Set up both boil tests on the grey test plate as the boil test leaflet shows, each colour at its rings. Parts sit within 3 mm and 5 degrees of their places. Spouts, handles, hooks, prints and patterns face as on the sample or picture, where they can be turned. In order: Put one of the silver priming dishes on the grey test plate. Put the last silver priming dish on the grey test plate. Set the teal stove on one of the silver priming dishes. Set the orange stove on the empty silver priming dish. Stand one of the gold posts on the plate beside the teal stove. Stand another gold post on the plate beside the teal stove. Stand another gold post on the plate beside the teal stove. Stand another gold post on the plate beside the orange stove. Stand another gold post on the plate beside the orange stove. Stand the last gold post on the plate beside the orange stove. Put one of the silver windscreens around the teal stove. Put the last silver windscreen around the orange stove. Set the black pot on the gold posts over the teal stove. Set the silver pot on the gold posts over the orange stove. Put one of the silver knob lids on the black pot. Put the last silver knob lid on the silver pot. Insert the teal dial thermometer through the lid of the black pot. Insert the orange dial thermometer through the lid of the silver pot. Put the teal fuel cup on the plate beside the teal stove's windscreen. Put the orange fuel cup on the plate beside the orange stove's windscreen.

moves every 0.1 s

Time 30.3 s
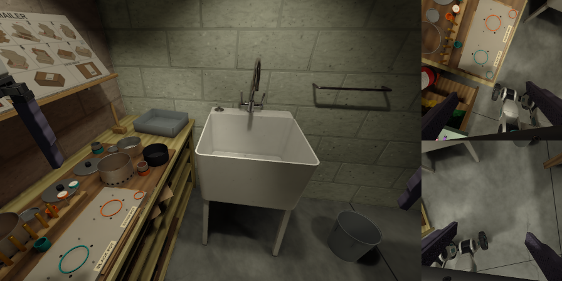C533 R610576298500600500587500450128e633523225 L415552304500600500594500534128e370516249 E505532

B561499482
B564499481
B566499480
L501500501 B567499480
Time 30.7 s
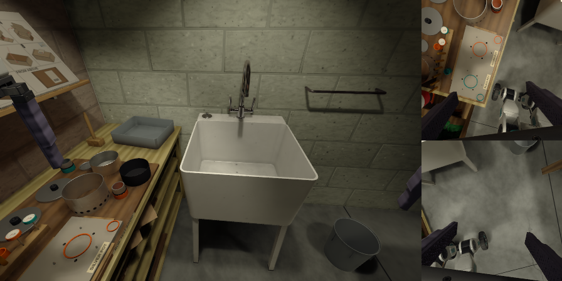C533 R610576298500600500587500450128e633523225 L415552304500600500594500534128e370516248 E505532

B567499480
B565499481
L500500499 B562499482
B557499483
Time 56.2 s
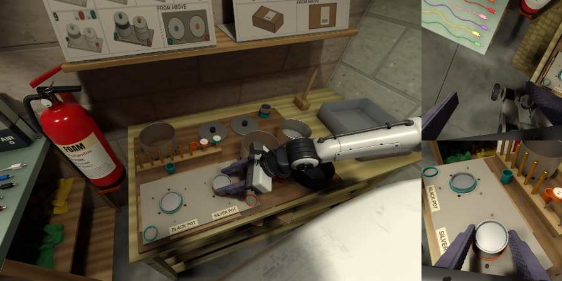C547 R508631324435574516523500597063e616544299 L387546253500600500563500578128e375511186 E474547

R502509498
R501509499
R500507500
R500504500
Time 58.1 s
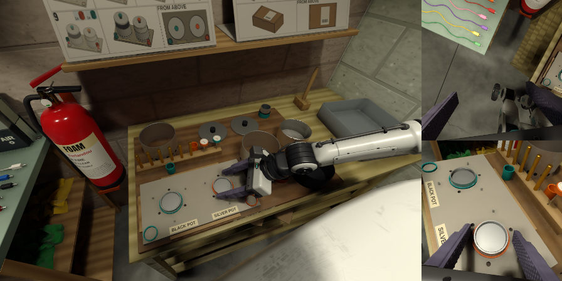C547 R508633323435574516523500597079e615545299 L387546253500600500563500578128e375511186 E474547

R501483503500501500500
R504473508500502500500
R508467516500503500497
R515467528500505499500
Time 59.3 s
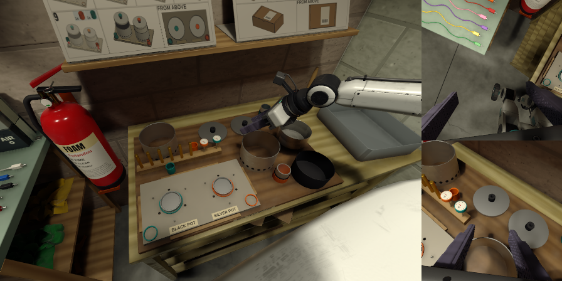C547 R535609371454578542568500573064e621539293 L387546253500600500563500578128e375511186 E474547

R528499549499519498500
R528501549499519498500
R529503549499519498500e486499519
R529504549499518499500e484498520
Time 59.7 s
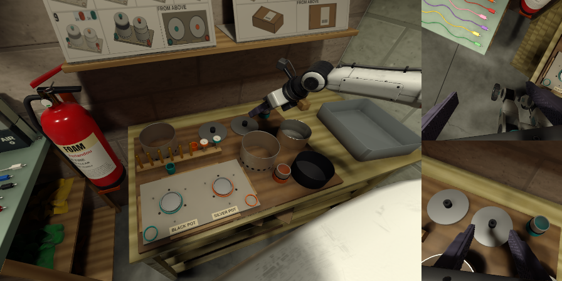C547 R547610393469580551586500551064e615539300 L387546253500600500563500578128e375511186 E474547

R529506549499516499500
R529509548499515499500
R528512547499512499500
R526514545500509499500
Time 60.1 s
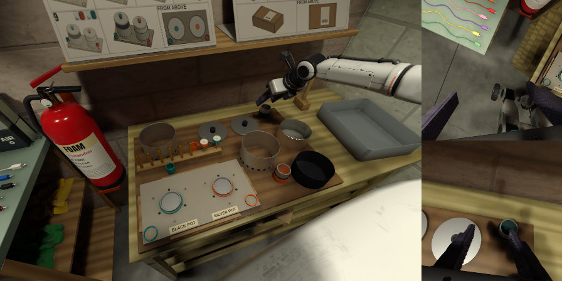C547 R560614414481582554595501532064e606541310 L387546253500600500563500578128e375511186 E474547

R522518539500506499500
R515520527500504499500
R509517515
R504509506
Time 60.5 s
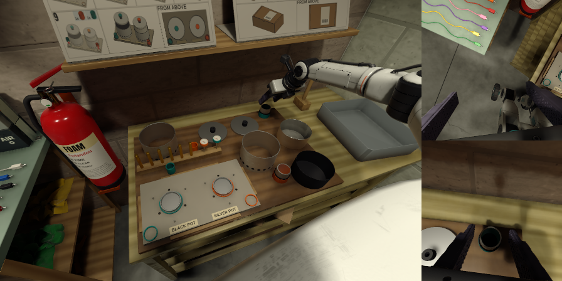C547 R566621424484582554596500528064e595546317 L387546253500600500563500578128e375511186 E474547

hold
hold
hold
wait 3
R500500499
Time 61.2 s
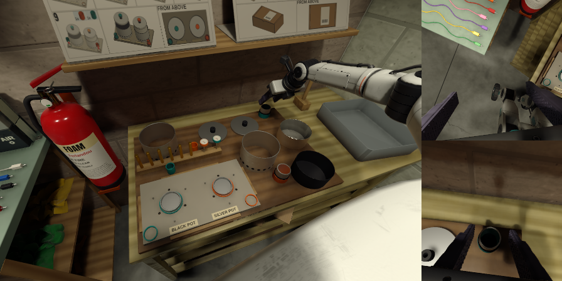C547 R566621424484582555596500528064e595546317 L387546253500600500563500578128e375511186 E474547

hold
hold
R500507500
R500514499
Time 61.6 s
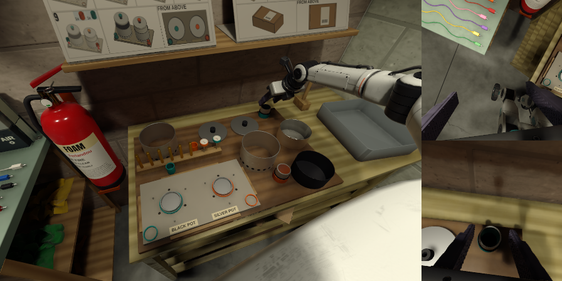C547 R566623424484582555596500528064e595546317 L387546253500600500563500578128e375511186 E474547

R500519499
R500520500e494507502
R499516500e494505503
R500510500e497502500
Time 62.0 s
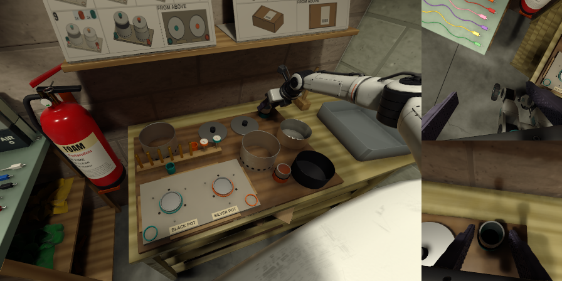C547 R566630424484582555596500528064e593549318 L387546253500600500563500578128e375510186 E474547

hold
hold
hold
R500500500500500500477
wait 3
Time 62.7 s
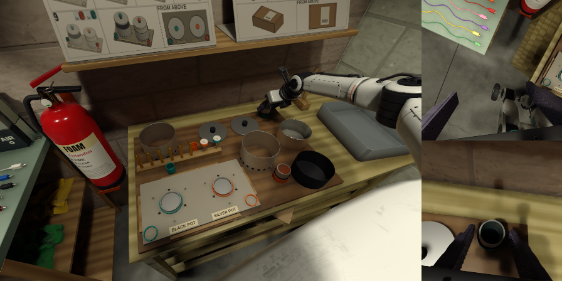C547 R566631424484582555596500528064e593550318 L387546253500600500563500578128e375511186 E474547

hold
hold
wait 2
R500496500
R500488500
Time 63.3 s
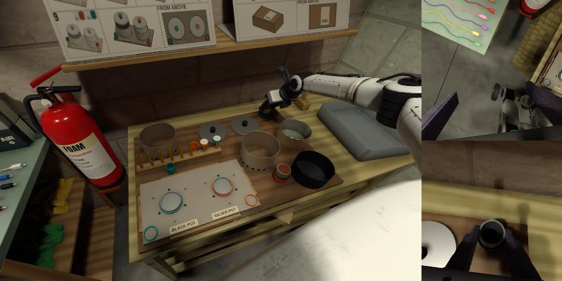C547 R566631424484582555596500528045e593549318 L387546253500600500563500578128e375511186 E474547

R497477497
R493469492
R485467483
R477470473
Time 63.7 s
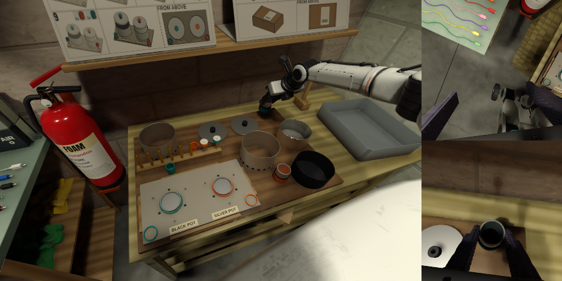C547 R562618420484582555596500528045e599543315 L387546253500600500563500578128e375511186 E474547

R471475467
R469481464
R467485462
R466488461
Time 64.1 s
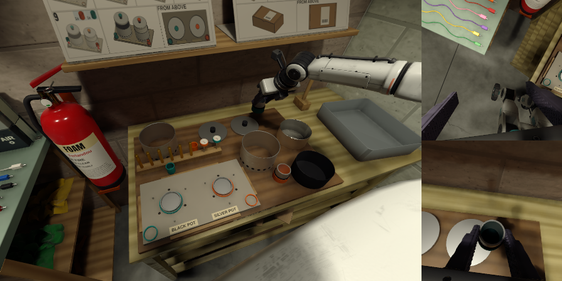C547 R549609404485582556596499527045e606539310 L387546253500600500563500578128e375511186 E474547

R466491461e504495497
R466493461e501495500
R465495461e498497502
R465496461e494499505
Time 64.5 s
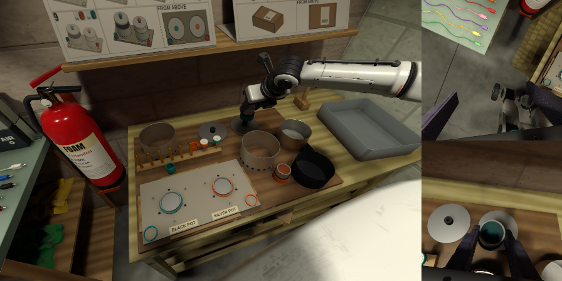C547 R534605387484582556596500528045e607537309 L387546253500600500563500578128e375511186 E474547

R466497461e491500507
R466497461e488499510
R466499460e484499513
R465500460e480499514
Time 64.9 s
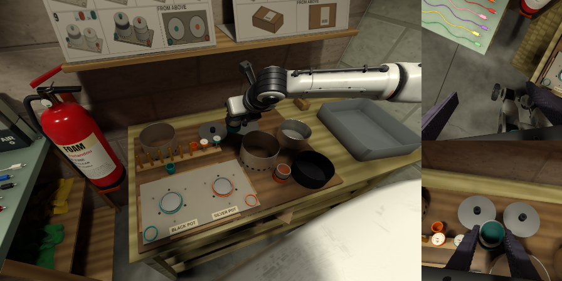C547 R519604369484582556596500528045e601537314 L387546253500600500563500578128e375511186 E474547

R466501461
R466501461
R466502461
R466504461e461502518
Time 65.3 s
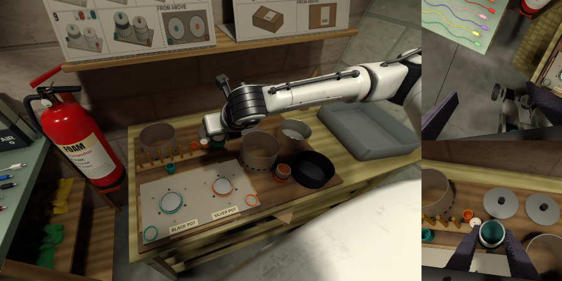C547 R503605352485582555596499527045e588538322 L387546253500600500563500578128e375511186 E474547

R466505461
R466505461
R466507461
R466509461
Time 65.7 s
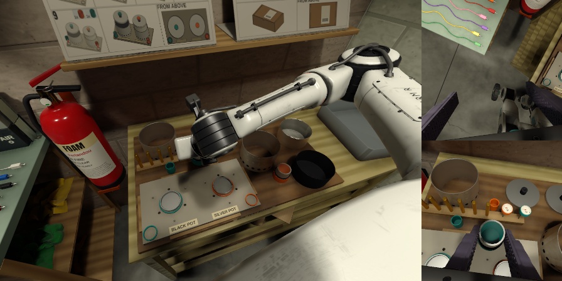C547 R488606334485582555596499528045e566541328 L387545253500600500563500578128e375510186 E474547

R466511461499499501500e446511501
R467513462e448512497
R470516465e450516492
R473520469e455517489
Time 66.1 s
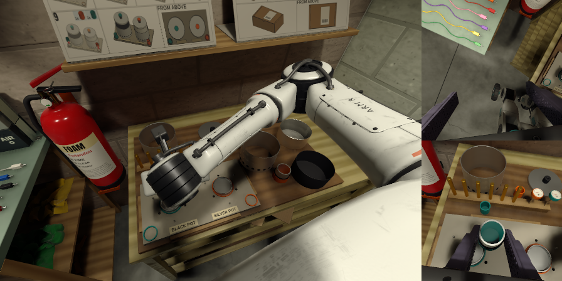C547 R474613318484582555596500528045e543547327 L387546253500600500563500578128e375511186 E474547

R479521476
R488520485
R495515493
R498507498
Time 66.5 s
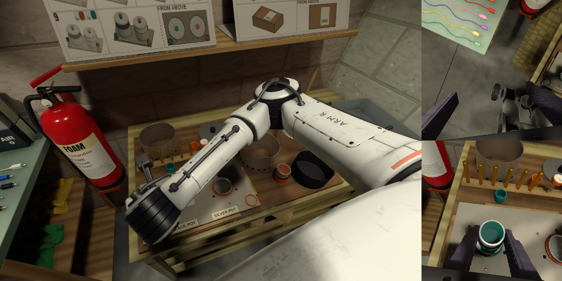C547 R467621310484582555596500528045e533554323 L387546253500600500563500578128e375511186 E474547

R499501500500500500500
R500500500
hold
R501502500
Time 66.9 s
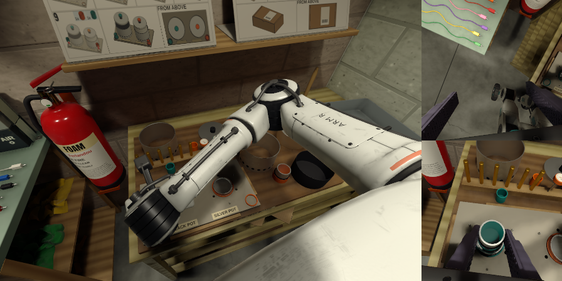C547 R467622310484582555596500528045e533554323 L387546253500600500563500578128e375511186 E474547

R501506500
R501509500
R501508500
R500506500
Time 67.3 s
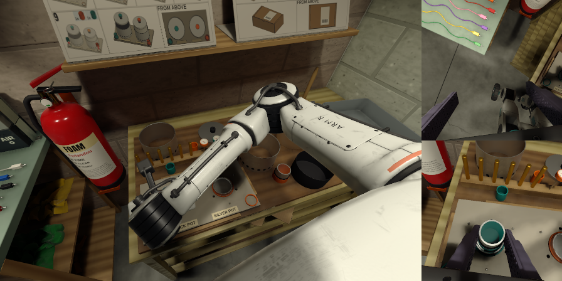C547 R468625310484582555596500528045e533556323 L387546253500600500563500578128e375511186 E474547

R500506500
R500505500
R500503500
hold
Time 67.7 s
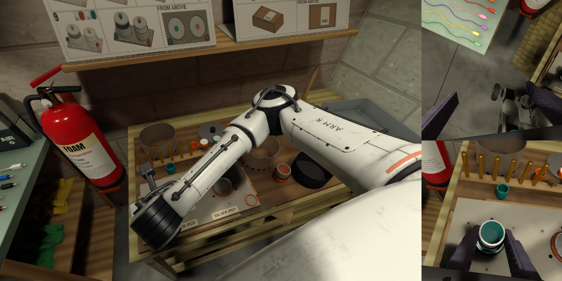C547 R467627310484582555596500528045e533557323 L387546253500600500563500578128e375511186 E474547

hold
R500501500500500500517
hold
hold
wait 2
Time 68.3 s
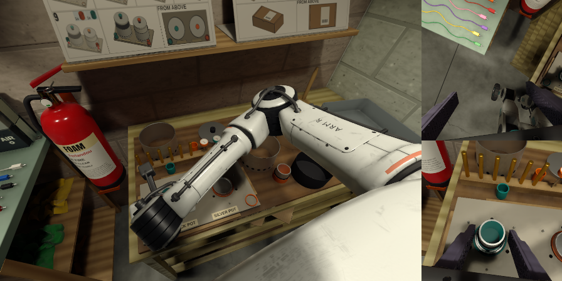C547 R467627310484582555596500528062e533557323 L387546253500600500563500578128e375511186 E474547

hold
R500492500
R500480500
R507474502e506484506
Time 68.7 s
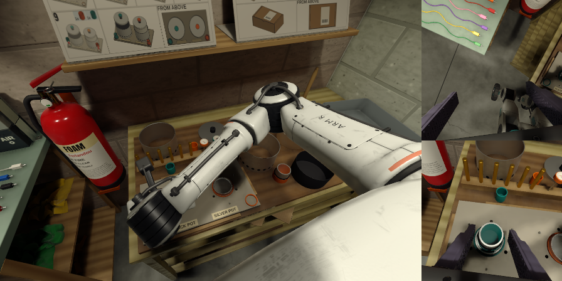C547 R468621310484582555596500528062e533555323 L387546253500600500563500578128e375511186 E474547

R519478506499499499500e518481509
R532483510498498499500
R542487512496496499500
R547490513494493498500
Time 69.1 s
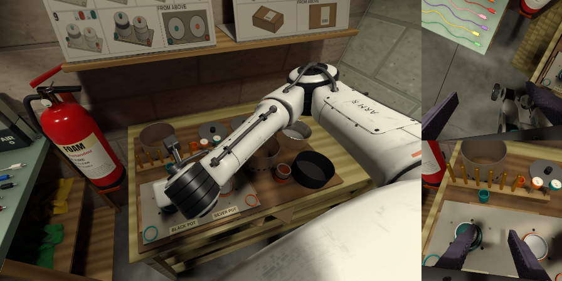C547 R483614314482585550594500533062e549548328 L387546253500600500563500578128e375511186 E474547

R548492514492491496500
R549494513491490495500e579478490
R549495512490488494500
R549496511489487494500
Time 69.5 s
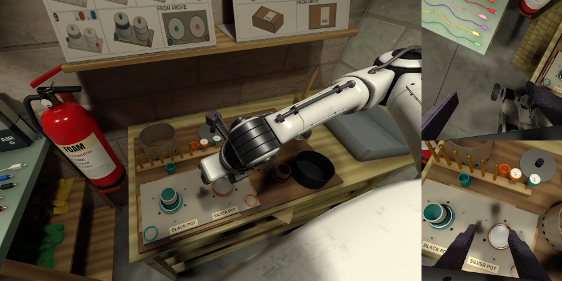C547 R505611320481592534587500549062e584539323 L387546253500600500563499578128e375511186 E474547

R548497512490488494500
R548498512490488493500
R549499512490487491500
R550500513491486491500
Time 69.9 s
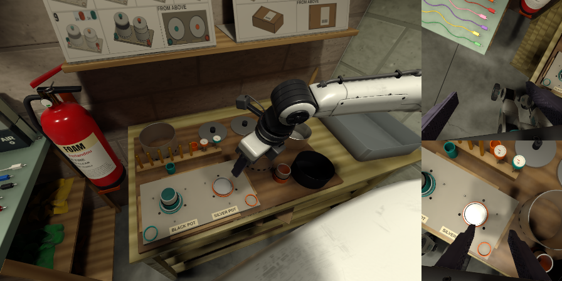C547 R526611325486598516576500565062e608536308 L387546253500600500563499578128e375511186 E474547

R552503513492487491500
R552505513493488492500
R551507513494489492500
R549512513495491493500
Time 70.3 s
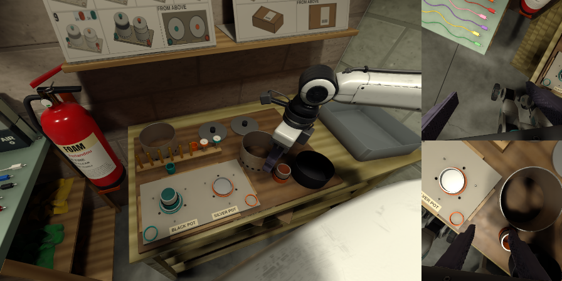C547 R549613331495600503563501577062e619537296 L387546253500600500563500578128e375511186 E474547

R544518512496494494500
R534521510498496496500
R520522506
R509517503500499499500
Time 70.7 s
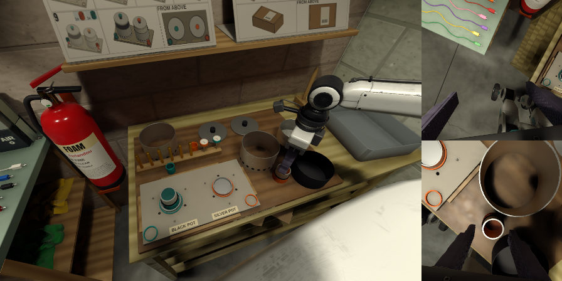C547 R562622334499600500559501581062e622538291 L387546253500600500563500578128e375511186 E474547

R503508501
hold
hold
hold
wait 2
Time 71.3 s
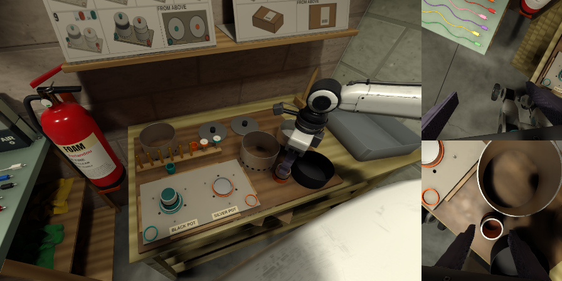C547 R562623334500600500559500581062e622538292 L387546253500600500563500578128e375511186 E474547

hold
hold
R499506500
R499514500
R500519500
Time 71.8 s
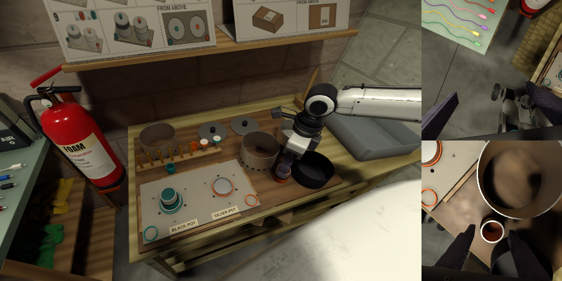C547 R562627334500600500559500581062e621539293 L387546253500600500563500578128e375511186 E474547

R501519501
R501515500
R500510500
hold
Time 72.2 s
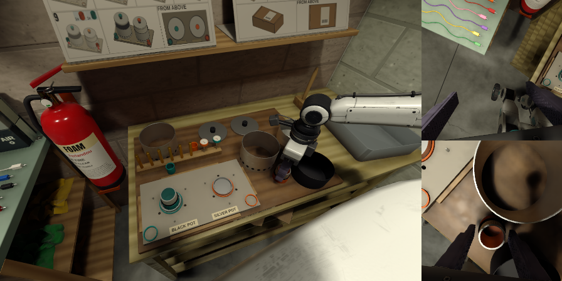C547 R562633334500600500559500581062e620539294 L387546253500600500563500578128e375511186 E474547

hold
R500500500500500500478
hold
hold
hold
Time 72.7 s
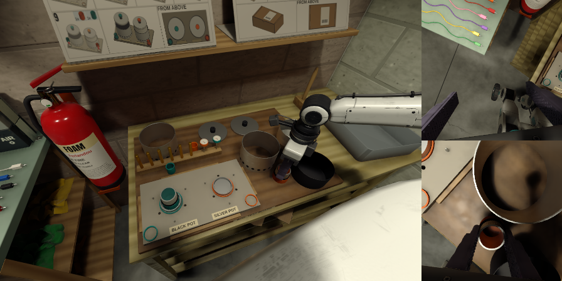C547 R562633334500600500559500581045e620540294 L387546253500600500563500578128e375511186 E474547

hold
hold
R500498500
R500491500
R499483499
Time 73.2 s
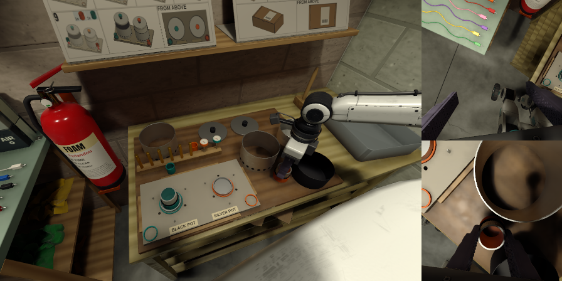C547 R562630334500600500559500581044e620539294 L387546253500600500563500578128e375511186 E474547

R497478490
R492477481
R478478480
R465482482
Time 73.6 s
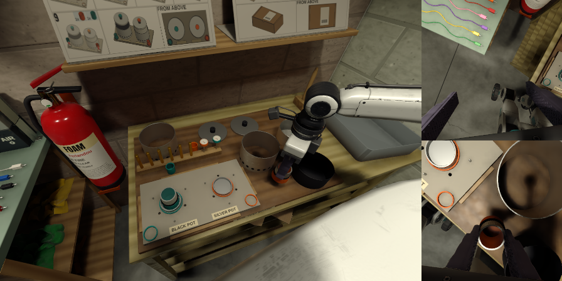C547 R555621327500600500559500581044e621538292 L387546253500600500563500578128e375511186 E474547

R457488486e479497530 Le500501500
R454493491500500500500e472495536
R454495495
R453499495
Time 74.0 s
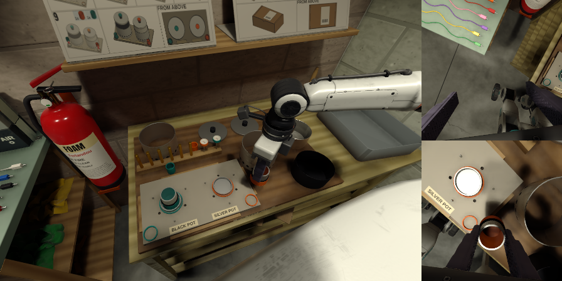C547 R535617323501600500559499581044e609537307 L387546253500600500563500578128e375511186 E474547

R453502497
R453504499
R457507499
R463509500e465503518
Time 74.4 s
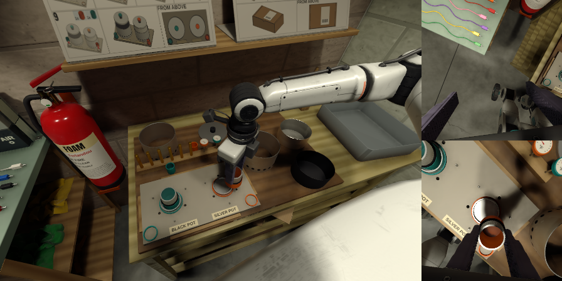C547 R515620322501600500559500581044e591538320 L387546253500600500563500578128e375511186 E474547

R474510501e476503511
R485510501e485503506
R493507500
hold
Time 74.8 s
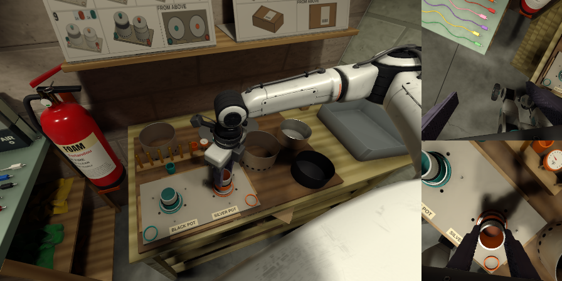C547 R509623323500600500559500581044e582539324 L387546253500600500563500578128e375511186 E474547

hold
hold
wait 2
R501500500
hold
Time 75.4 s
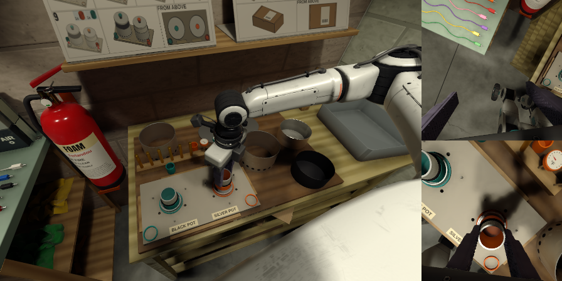C547 R509623323500600500559500581044e582539324 L387546253500600500563500578128e375511186 E474547

hold
hold
R500504500
R501508500
R501509500
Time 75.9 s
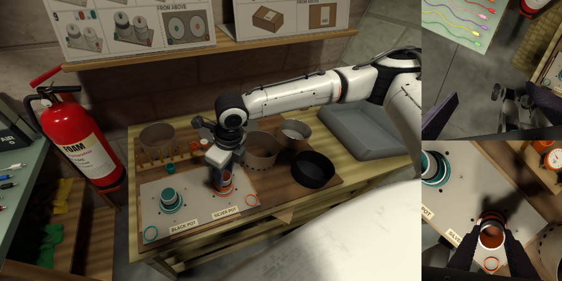C547 R509625323500600500559500581044e582540324 L387546253500600500563500578128e375511186 E474547

R500507500
R500506500
R500506500
R500504500
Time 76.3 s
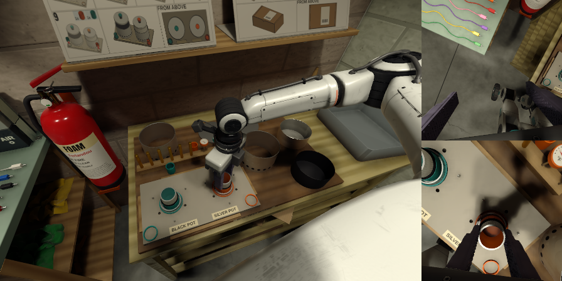C547 R510628323500600500559500581044e582541324 L387546253500600500563500578128e375511186 E474547

R500502500
hold
hold
R500501500500500500518
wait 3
